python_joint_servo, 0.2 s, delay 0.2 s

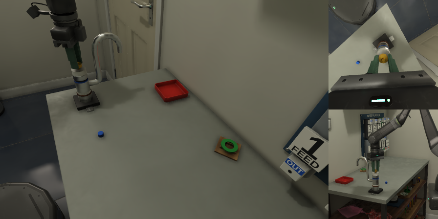R joints 3 35 89 0 55 -135, 534 -89 165, 0 0 -100, 74 67 0, 24. Torso joints 452. Base. Camera 300 -671 481, 58 48 -66, 68 -73 7
arm.servo_j([0.049, 0.611, 1.558, -0.003, 0.966, -2.356])
arm.gripper.move(0.024)
torso.move(0.452)
base.move(0.000, 0.000, 0.000)

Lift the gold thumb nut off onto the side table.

arm.servo_j([0.054, 0.576, 1.526, -0.001, 1.042, -2.248])
arm.gripper.move(0.020)
